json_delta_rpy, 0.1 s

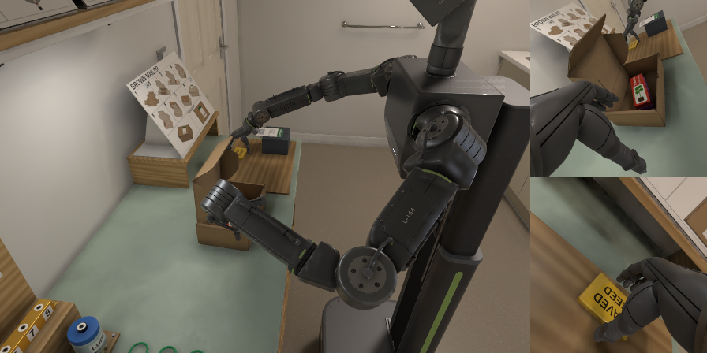R 627 -405 879, 0 0 -100, 100 -3 0, 71, tips 13 -3 104, 18 81 106, 3 81 105, -11 82 102, -23 82 89. L 519 196 1021, -11 -16 -98, -50 86 -9, 81, tips 13 10 103, 18 -89 104, 3 -89 106, -11 -90 102, -24 -88 86. Base. Camera 346 826 1599, 11 -82 -56, -99 -13 -1

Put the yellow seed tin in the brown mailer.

{"right": {"position": {"x": -0.4, "y": 0.3, "z": -0.6}}}
